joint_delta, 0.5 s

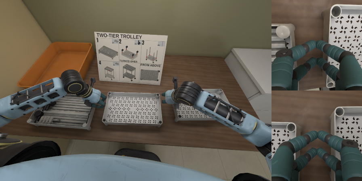R joints 39 46 -61 127 35 -88 149, 436 -127 75, 42 6 -91, 14 -99 0, 0, tips 19 -5 130, 19 8 130, -19 6 131, -19 -7 131. L joints 12 70 -30 133 65 -79 145, 360 234 66, 12 -17 -98, 8 -98 18, 0, tips 19 5 130, 19 -8 130, -19 -7 130, -19 7 130. Torso joints 641. Base. Head 8 56. Camera 123 11 589, 55 8 -83, 14 -99 0

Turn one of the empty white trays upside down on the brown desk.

R452632544500542615443501t500502499i500497499m500497498r500503498 L450478510459561616439500t500499499i500504499m500504499r500497499
